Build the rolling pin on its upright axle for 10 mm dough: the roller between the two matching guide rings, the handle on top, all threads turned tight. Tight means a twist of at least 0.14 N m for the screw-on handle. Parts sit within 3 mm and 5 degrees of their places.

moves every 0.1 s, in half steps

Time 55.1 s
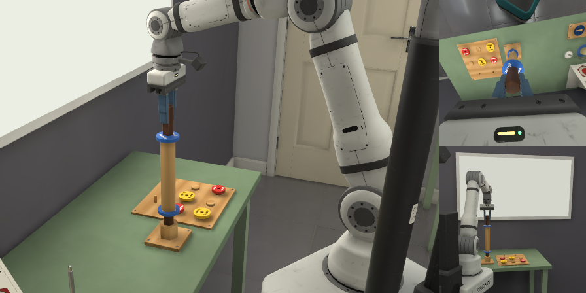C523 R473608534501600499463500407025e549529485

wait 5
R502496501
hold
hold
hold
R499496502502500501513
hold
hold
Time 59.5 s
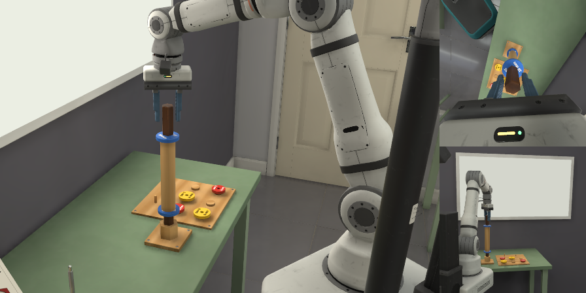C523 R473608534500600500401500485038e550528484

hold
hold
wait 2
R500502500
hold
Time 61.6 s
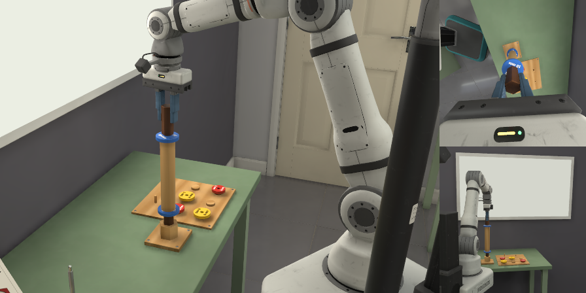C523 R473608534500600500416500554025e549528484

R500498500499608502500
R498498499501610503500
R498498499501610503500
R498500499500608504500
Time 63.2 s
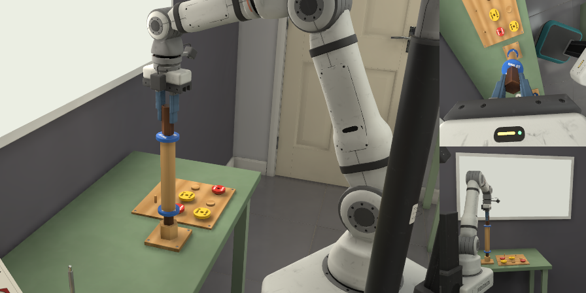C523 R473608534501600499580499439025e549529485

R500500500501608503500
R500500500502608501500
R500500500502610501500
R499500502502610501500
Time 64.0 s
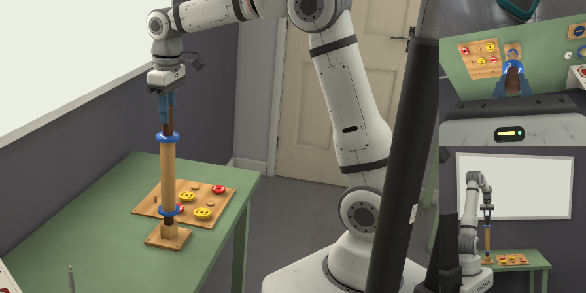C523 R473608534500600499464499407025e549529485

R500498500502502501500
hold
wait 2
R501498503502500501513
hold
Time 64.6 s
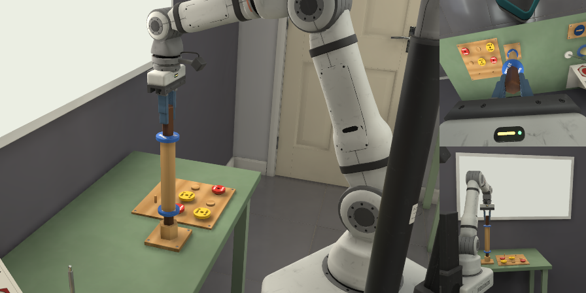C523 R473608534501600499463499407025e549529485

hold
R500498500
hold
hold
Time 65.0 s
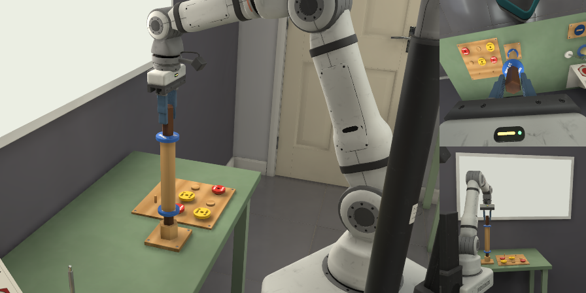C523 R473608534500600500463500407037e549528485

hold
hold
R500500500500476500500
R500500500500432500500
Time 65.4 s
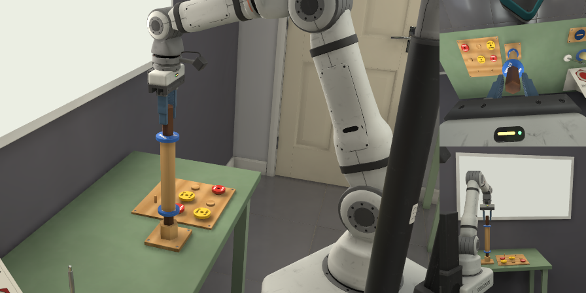C523 R473608534500600500476500403038e549528484

R500500500500402500500
R500500500500392500500
R500500500501392498500
R500500500501392498500
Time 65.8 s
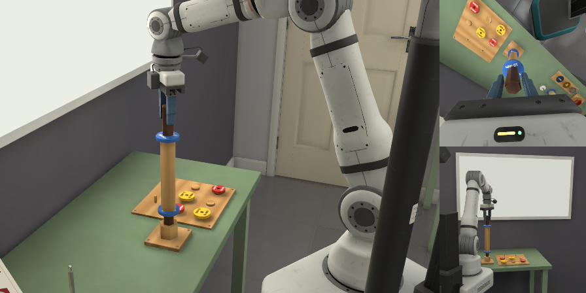C523 R473608534500600500552500415038e549528484

R500500500500390500500
R500500500500390500500
R500498500501392498500
R500498500501392498500
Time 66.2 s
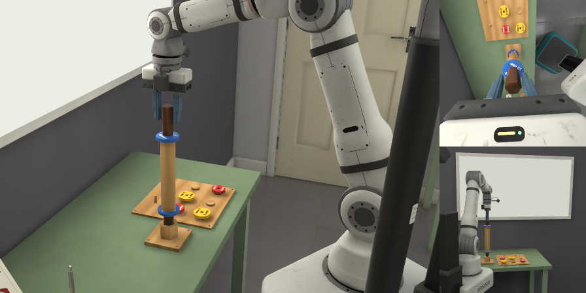C523 R473608534500600500598500479038e549528484

R500500500501392498500
R503500499500392500500
R501500498500390500500
R500500500501390498500
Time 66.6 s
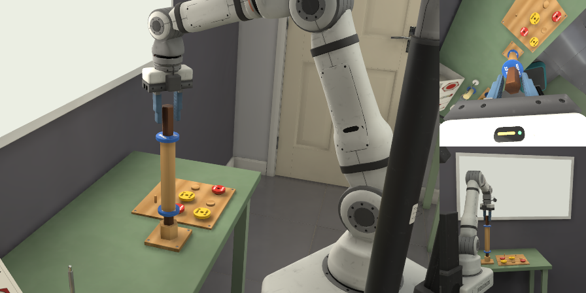C523 R473608534499600500583500556038e550528484

R500500500501392498500
R500500500501392498500
R500498500501390498500
R500498500501390498500
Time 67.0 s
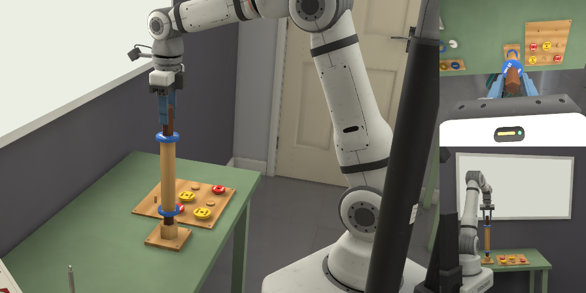C523 R473608534500600500527500596038e549528484

R500500500501392498500
R500500500500392500500
R500500500500390500500
R500500500501390498500
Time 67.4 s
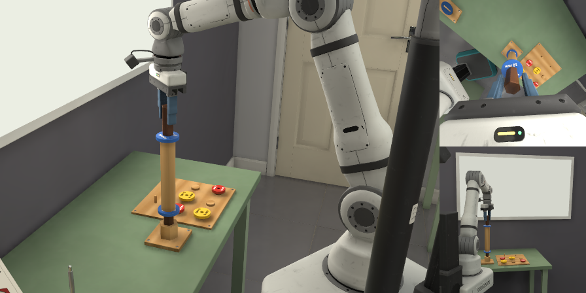C523 R473608534500600500441500581038e550528484

R500500500501392498500
R500500500501392498500
R500500500501392498500
R500498500500392500500
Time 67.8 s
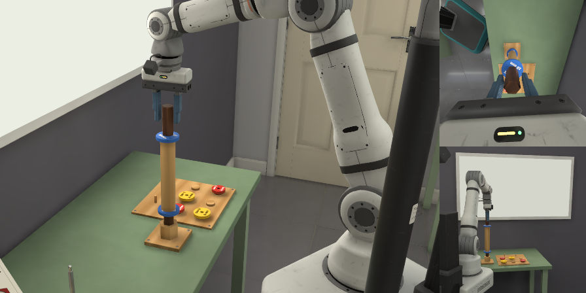C523 R473608534500600500401500514038e549528484

R500498500500414500500
R502500501500458500500
R501500498
R500500500500500500500
hold
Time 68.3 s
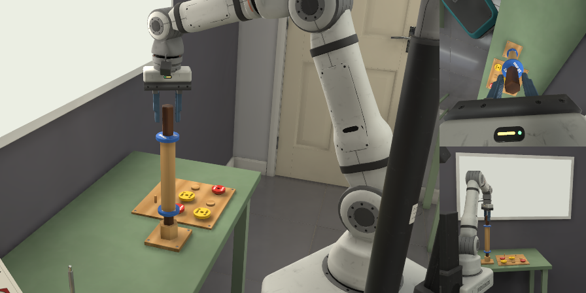C523 R473608534500600500401500485038e549528484

R500500500500500500475
hold
hold
hold
hold
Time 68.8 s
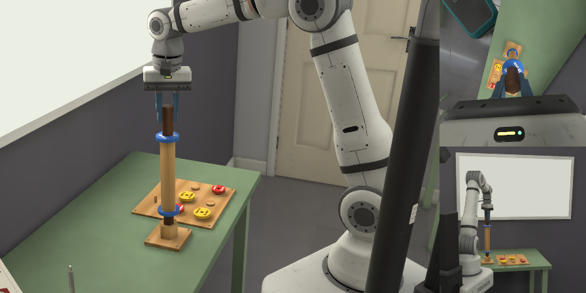C523 R473608534500600500401500485026e549528484

hold
R500500500500524500500
R500500500500566500500
R500500500500598500500
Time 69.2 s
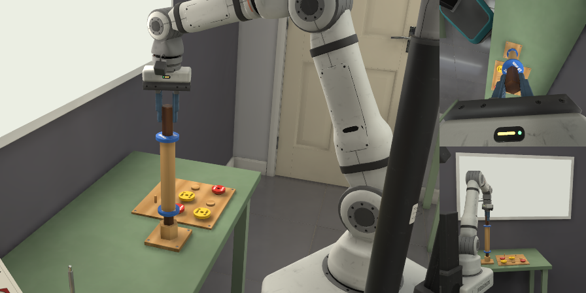C523 R473608534500600500400500507025e549528484

R500500500499608502500
R500500500499608502500
R500500500499608502500
R498500499501610503500
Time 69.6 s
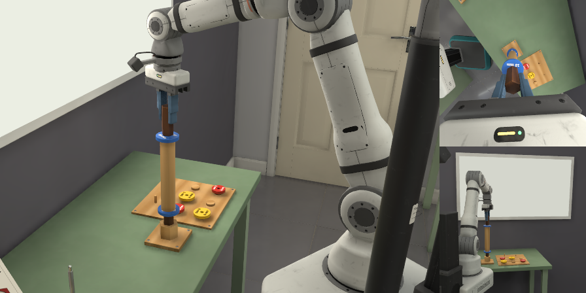C523 R473608534501600500435501576025e549529485

R498500499501610503500
R498500499501608503500
R499500502500608504500
R499500502500610504500
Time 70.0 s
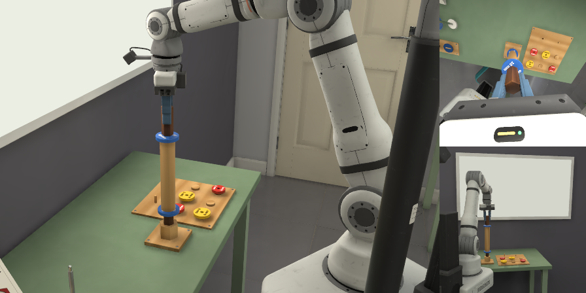C523 R473608534501600499510500599025e549529485

R499500502501610503500
R500500500501608503500
R500500500503608504500
R500500500502610501500
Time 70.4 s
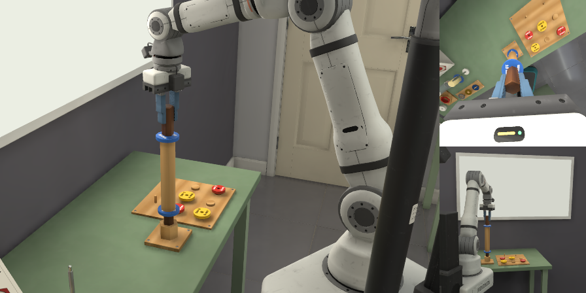C523 R473608534500600499579500562025e549528485

R497500501502610501500
R499500502502608501500
R499500502501608503500
R500500500501594503500
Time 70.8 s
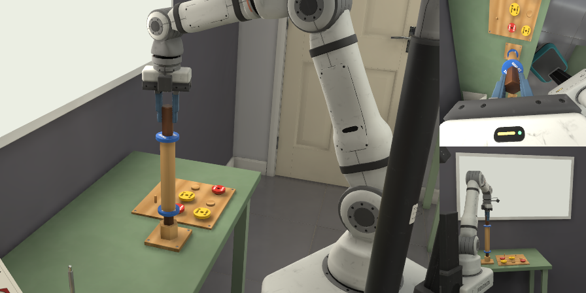C523 R473608534500600499599500486025e549529485

R500500500502564501500
R500500500502544501500
R499500502502538501500
R499500502502536501500
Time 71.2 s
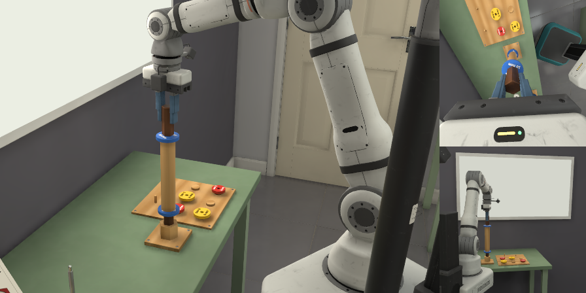C523 R473608534501600499586499448025e549529485

R499500502502536501500
R500500500501552503500
R500500500501580503500
R500500500501600503500
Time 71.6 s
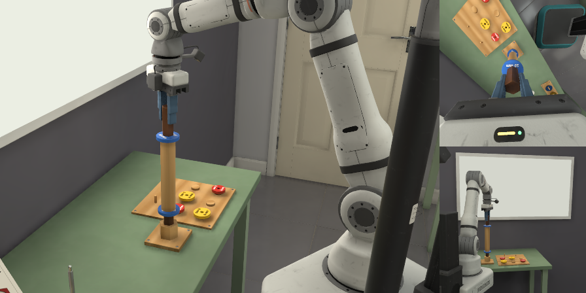C523 R473608534500600499558499418025e549529485

R499500502501608503500
R499500502501608503500
R499500502502608501500
R500500500502586501500
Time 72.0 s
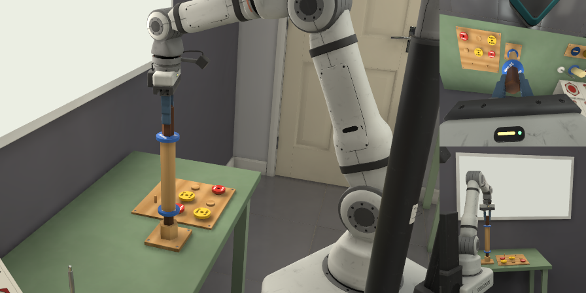C523 R473608534501600499482499402025e549529485

R500498500502542501500
hold
R499498502502502501500
hold
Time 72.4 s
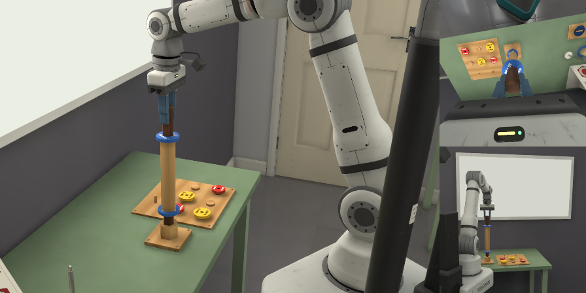C523 R473608534501600499464499407025e549529485

hold
R500498500502498501513
hold
hold
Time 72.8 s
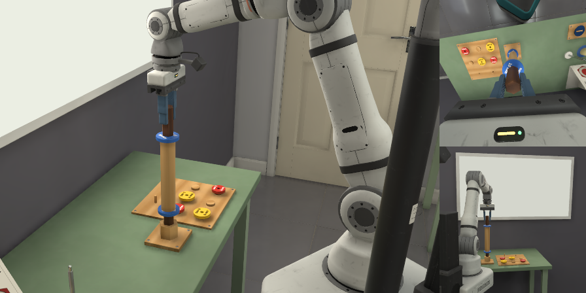C523 R473608534500600499464500407035e549529485

hold
R500500500502478501500
R500500500502438501500
R500500500500408500500
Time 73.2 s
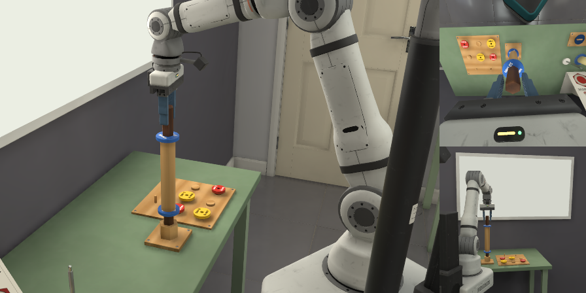C523 R473608534500600500484500401038e549528484

R500500500501398498500
R500500500501398498500
R500500500500398500500
R500500500500396500500
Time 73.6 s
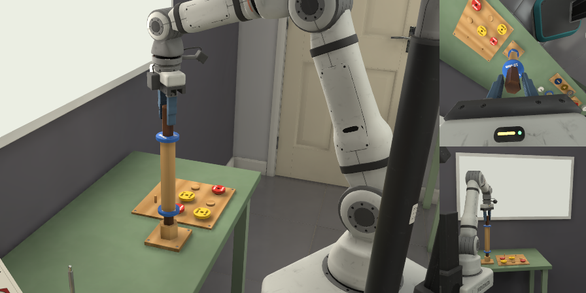C523 R473608534500600500556500417038e549528484

R500500500501396498500
R500500500501398498500
R500500500501398498500
R500500500501398498500
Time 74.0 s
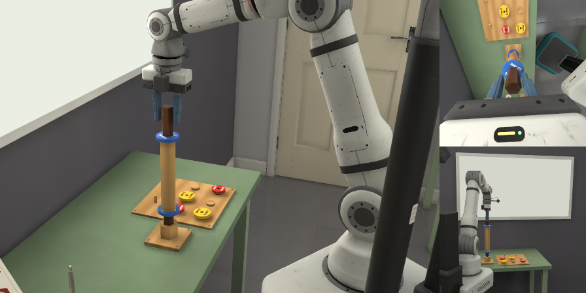C523 R473608534500600500598500479038e549528484

R501498498501396498500
R500498500498396499500
R500500500498398499500
R500500500501398498500
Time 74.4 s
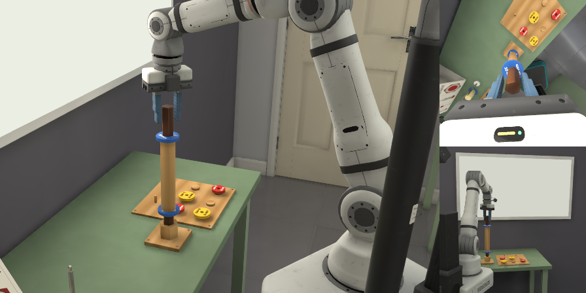C523 R473608534500600500585500552038e549528485

R501500498501396498500
R500498500501396498500
R501500503500398500500
R500500500500398500500
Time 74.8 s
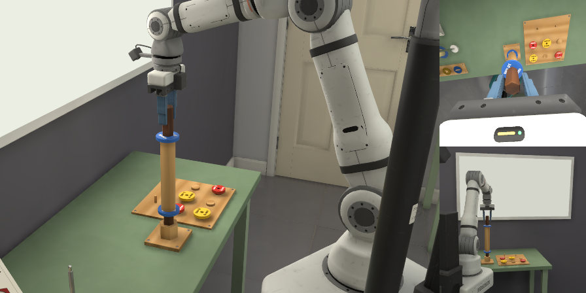C523 R473608534500600500526500597038e549528484

R501500498501398498500
R500500500501398498500
R500500500500396500500
R500498500500420500500
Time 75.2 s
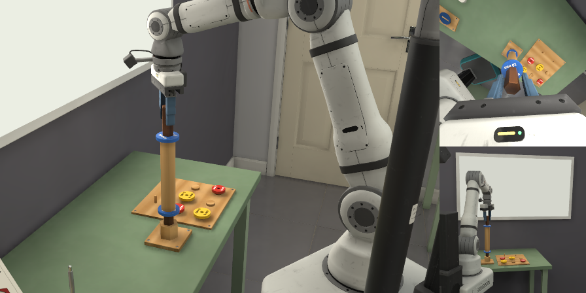C523 R473608534500600500452500588038e549528484

R500498500500460500500
R500500500
hold
hold
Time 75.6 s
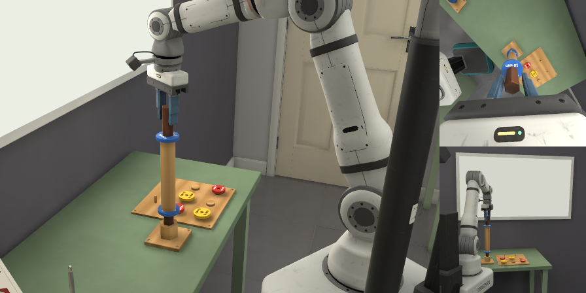C523 R473608534500600500437500578038e549528485

R500500500500500500475
R500500500
hold
hold
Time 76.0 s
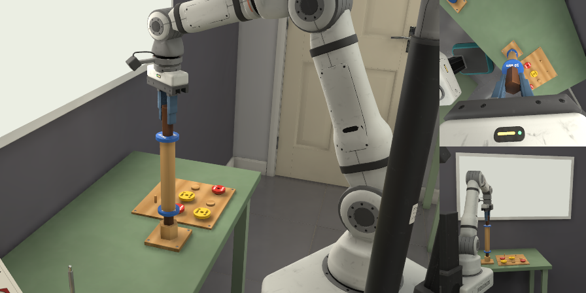C523 R473608534500600500437500578026e549528485

hold
hold
R500498500502526501500
R500500500502568501500
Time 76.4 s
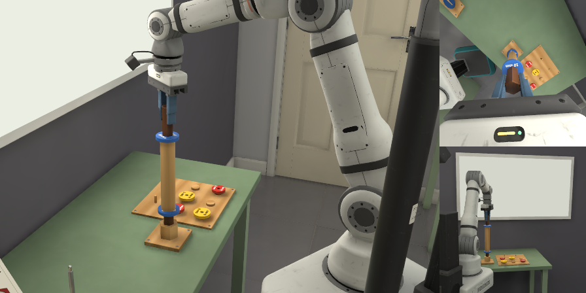C523 R473608534500600500449500586025e549528484

R500500500502598501500
R500500500499610502500
R500500500499612502500
R500500500501610503500
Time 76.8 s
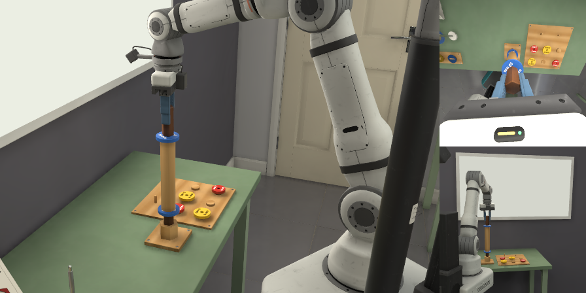C523 R473608534500600500526500597025e549528485

R500500500501610503500
R499500502501610503500
R499500502501612503500
R499500502501612503500
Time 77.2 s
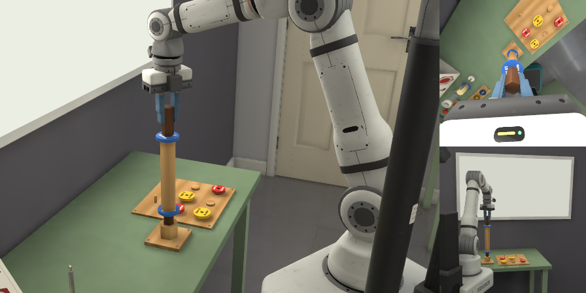C523 R473609534500600500583500556025e549528484

R500500500501610503500
R500500500501610503500
R500500500499610502500
R497500501499612502500
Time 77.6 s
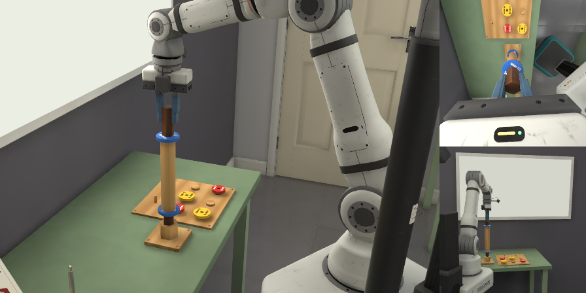C523 R473609534500600500595500468025e549528484

R497500501501612503500
R500500500501610503500
R500500500501594503500
R500500500501568503500
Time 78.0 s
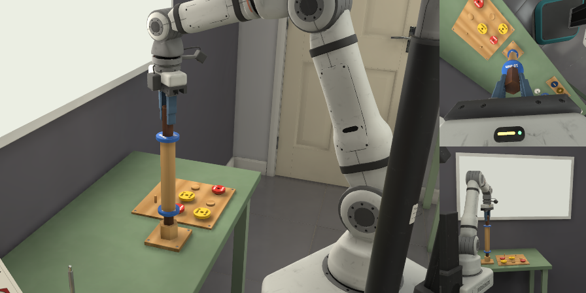C523 R473609534501600500549499413025e549529485

R497500501501548503500
R499498502501542503500
R499498502501540503500
R500498500501540503500
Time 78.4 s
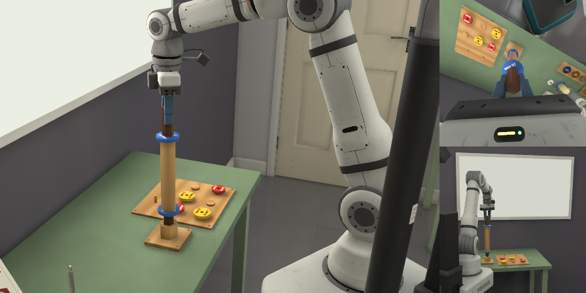C523 R473609534501600499520499402025e549529485

R500498500501534503500
R500498500501524503500
R499498502502518501500
R499498502502516501500
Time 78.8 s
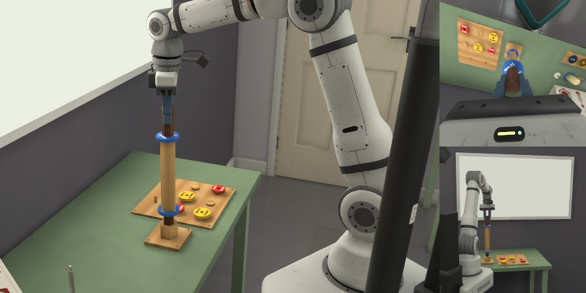C523 R473609534501600499503499400025e549529485

R500500500500496500500
hold
hold
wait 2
R500500500500500500521
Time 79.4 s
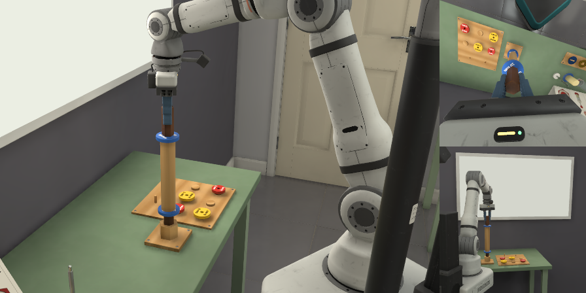C523 R473609534501600499506499400025e549529485

hold
hold
hold
hold
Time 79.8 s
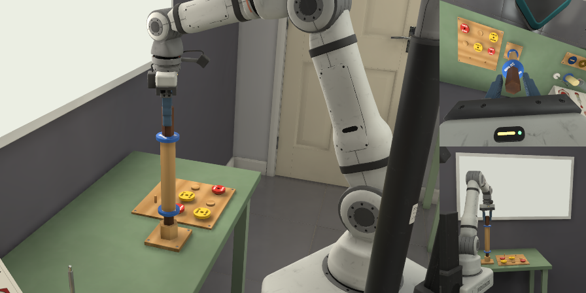C523 R473609534501600499506499400043e549529485

hold
R501496498
R503486499
R502472501
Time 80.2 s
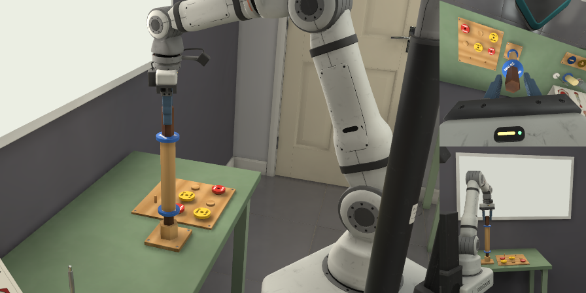C523 R473607534501600499506499400046e549528484

R500450500
R504430497
R517416488
R530416479
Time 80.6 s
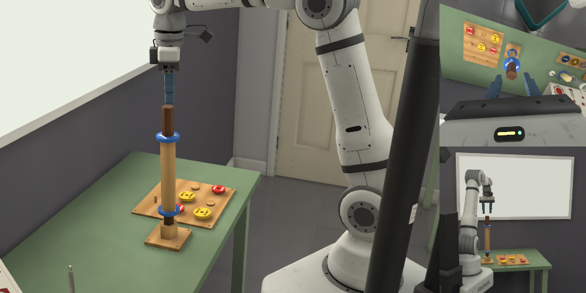C523 R475591533501600499506499400046e552527482

R537426474
R535442475
R527462482
R517478488
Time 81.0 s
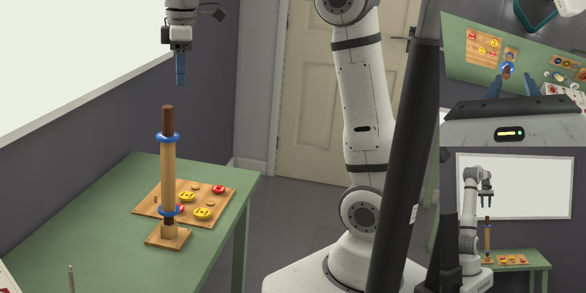C523 R482580528500600499507499400046e560524478

hold
R501498498
hold
hold
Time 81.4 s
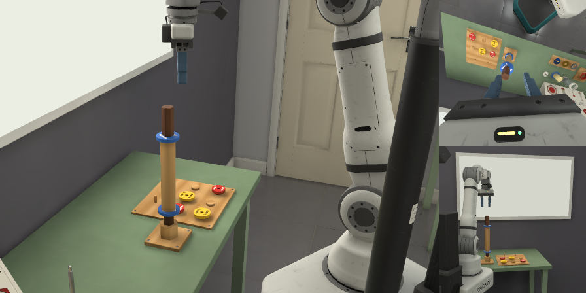C523 R482580528501600499507499400046e560524477

hold
hold
hold
hold
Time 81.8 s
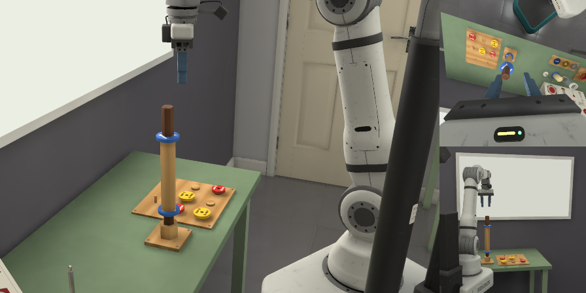C523 R482580528501600499507499400046e560524477

hold
hold
hold
hold
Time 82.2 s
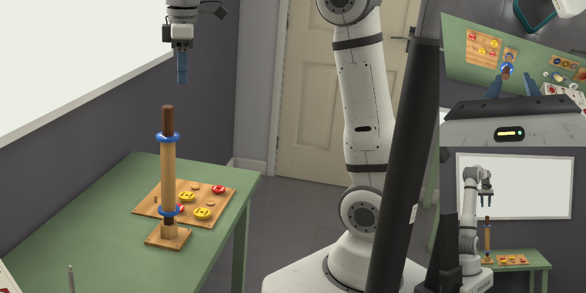C523 R482580528501600499507499400046e560524477

done
